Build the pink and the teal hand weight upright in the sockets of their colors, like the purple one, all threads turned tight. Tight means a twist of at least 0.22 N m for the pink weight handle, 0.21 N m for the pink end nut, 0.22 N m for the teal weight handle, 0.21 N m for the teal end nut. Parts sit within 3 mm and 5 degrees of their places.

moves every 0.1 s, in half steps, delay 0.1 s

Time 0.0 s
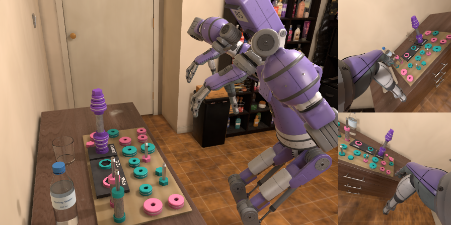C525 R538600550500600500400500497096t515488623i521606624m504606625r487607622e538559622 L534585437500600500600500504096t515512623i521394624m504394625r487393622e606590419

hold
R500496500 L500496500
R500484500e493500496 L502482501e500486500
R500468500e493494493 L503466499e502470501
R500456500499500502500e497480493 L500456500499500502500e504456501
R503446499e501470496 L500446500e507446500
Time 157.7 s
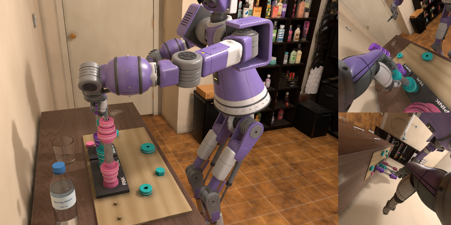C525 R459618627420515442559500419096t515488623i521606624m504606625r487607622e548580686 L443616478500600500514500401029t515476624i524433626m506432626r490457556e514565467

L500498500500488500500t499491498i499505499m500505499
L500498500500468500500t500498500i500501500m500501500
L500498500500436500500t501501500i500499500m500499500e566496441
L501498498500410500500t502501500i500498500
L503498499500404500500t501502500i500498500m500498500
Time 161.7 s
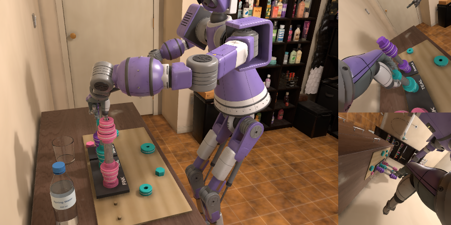C525 R459618627420515442559500419096t515488623i521606624m504606625r487607622e549580686 L443616477500600500548500412029t516475625i524432625m506431625r490457556e524564458

L501498503500522500500t500499500i500501500m500501500
L503498499498470499500t500501500i500499500m500499500
L504500498498426499500t500501500i500498500m500498500
L501500498498406499500t501501500i500497500m500498500e588492436
L502500501500406500500t500502500i500498500m500497500
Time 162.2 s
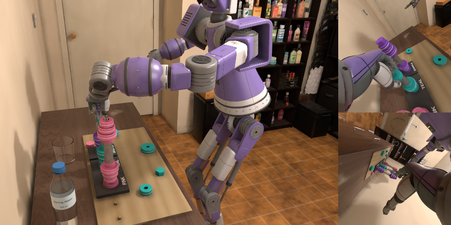C525 R459618627420515442559500419096t515488623i521606624m504606625r487607622e549580686 L443616478500600500545499411033t515478625i524430625m506430625r490457556e524565458

L501500503502412501500t500507500i499493500m500494500r500502504
L499500502502416501500i500494500r500501505e540472476
L500500500502420501500t500504500i500496500r500501505
L502500501500418500500r500501506
L500500500500418500500
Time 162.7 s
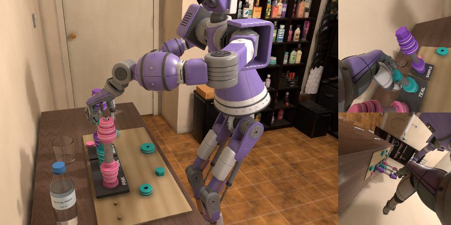C525 R459618627420515442559500419096t515488623i521606624m504606625r487607622e548580686 L443616478500600500598500479046t515484625i524423625m507423625r490459561e537559450

L497500501500414500500r500501504
L497500501500408500500
L498500499500398500500
L498500499500392500500
L498500499498392499500
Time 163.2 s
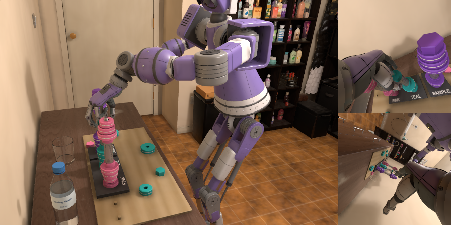C525 R459618627420515442559500419096t515488623i521606624m504606625r487607622e549580686 L443616478500600501579500561046t515484625i524423625m507423625r490460566e530559453

L500500500498392499500e422506563
L500500500498390499500t500498500i500501500m500501500
L500500500499390497500t500492500i500506500m500507500e427508577
L501504503499392497500t500487500i500512500m500512500
L501500503499436497500t500488500i500512500m500512500
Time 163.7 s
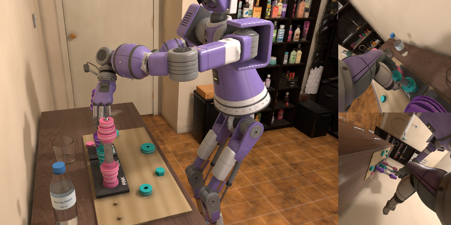C525 R459618627420515442559500419096t515488623i521606624m504606625r487607622e549580686 L443616477499600500500500600042t515482625i524425625m506425625r490460566e511561470

L503500502499494497500t500497500m500505500e496494507
L503502499500548500500t501494498i499499499m499503498r500500499e526486464
L501502498502584501500t501487496i499500499m499504497r500500497
L500502500500602500500t500484495i499503498m500506497
L502500501500608500500t499486496r500500497e571486430
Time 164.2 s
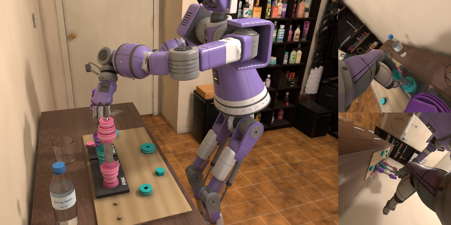C525 R459618627420515442559500419096t515488623i521606624m504606625r487607622e549580686 L443616478500600500515500599030t517475624i523431625m506431625r490460564e512560469

L502500501500608500500t499486497i499507499m500509498r500500497
L501500498503606499500m500509497r500500497
L501500498503608499500r500500497e573492452
L500500500502606501500
L501500498502600501500t498485496r500499497
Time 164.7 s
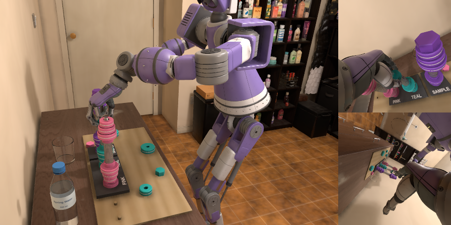C525 R459618627420515442559500419096t515488623i521606624m504606625r487607622e548580686 L443616478501600500592499540029t517475625i523432625m506431625r490460560e531558453

L499500497502590501500
L497500498502584501500
L498500496502580501500r500499499
L498500496502580501500
L497500498502584501500e468534519
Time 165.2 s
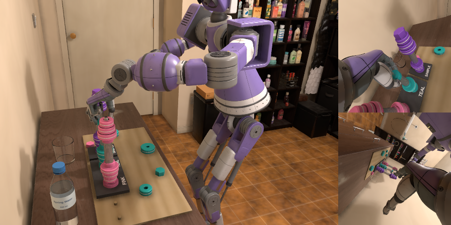C525 R459618627420515442559500419096t515488623i521606624m504606625r487607622e548580686 L443616478500600499592499461029t516475624i523432625m506431625r490458557e537559450

L498500499500594500500r500499499
L498500499500598500500
L497500501501596498500
L497500501501588498500
L499500502502556501500
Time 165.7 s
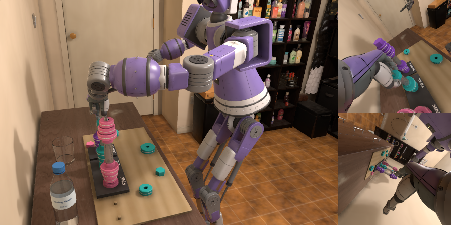C525 R459618627420515442559500419096t515488623i521606624m504606625r487607622e548580686 L443616477500600499530499405029t516475624i523432625m506431625r490457556e522566460

L501500503500522500500t497486496i500506498
hold
hold
hold
hold
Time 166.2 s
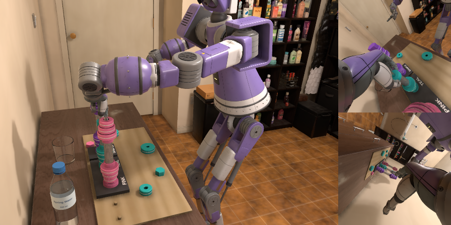C525 R459618627420515442559500419096t515488623i521606624m504606625r487607622e548580686 L443616478500600500513500401029t515475624i524433625m506431625r490457556e514565467

hold
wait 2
L499500502500486500500t499492499i500502500m500504499
L499500502500468500500t500499500i500501500m500501500
L501500498500438500500t501501500i500499500m500499500
L501502498500410500500t501501500i500498500m500499500e586500432
